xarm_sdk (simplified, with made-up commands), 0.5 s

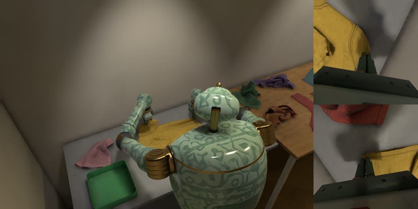R 592 -150 31, 12 2 -99, -99 -11 -13, 4. L 621 175 65, 12 1 -99, 99 11 12, 4. Base. Camera -484 381 1152, 74 -19 -64, -30 -95 -6
right.set_servo_cartesian([592.1, -149.5, 30.7, -172.8, 0.2, -83.5])
right.set_gripper_position(30)
left.set_servo_cartesian([621.4, 174.9, 64.8, 173.1, 0.0, 96.5])
left.set_gripper_position(29)
base.move(0.0, 0.0, 0.0)

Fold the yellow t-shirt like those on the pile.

right.set_servo_cartesian([572.9, -151.8, 43.7, -166.2, 0.1, -83.5])
right.set_gripper_position(7)
left.set_servo_cartesian([567.4, 167.8, 95.7, 167.4, -0.3, 96.5])
left.set_gripper_position(9)
base.move(0.1, -0.1, 0.0)
